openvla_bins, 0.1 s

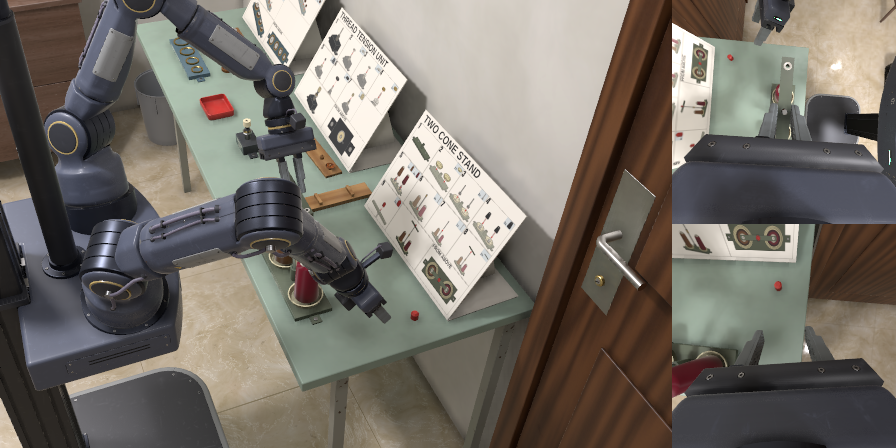R 80 169 1569, 38 46 80, 55 58 -60, 59. L -85 -74 1595, 18 96 23, -92 24 -31, 18. Base. Camera 1302, 4 -74 -67

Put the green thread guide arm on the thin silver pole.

128 128 128 128 128 128 136 128 128 128 128 128 128 74 128 128 128
